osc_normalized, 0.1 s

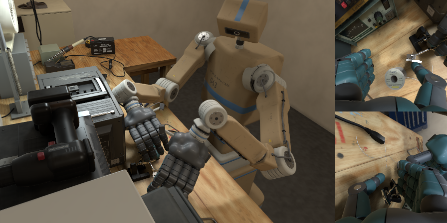R 596 260 953, -11 84 -54, 23 55 80, 37, tips 0 -32 180, 43 31 184, 14 31 184, -14 31 184, -43 31 184. L 636 413 970, 57 2 -82, -44 -84 -32, 114, tips 0 73 180, 43 -67 184, 14 -67 184, -14 -67 184, -43 -67 184. Camera 950 947 1670, -41 -71 -57, -88 47 5

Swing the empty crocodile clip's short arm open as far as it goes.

[0.000, 0.000, 0.000, 0.000, 0.000, 0.000, 0.71, 0.000, 0.000, 0.000, 0.000, 0.000, 0.000, 0.000, 0.000, 0.000, 0.000, 0.000, 0.000, 0.000, 0.000, 0.000, -0.009, -0.011, -0.008, -0.024, 0.008, 0.023, -0.49, 0.000, 0.000, 0.000, 0.000, 0.000, 0.000, 0.000, 0.000, 0.000, 0.000, 0.000, 0.000, 0.000, 0.000, 0.000]
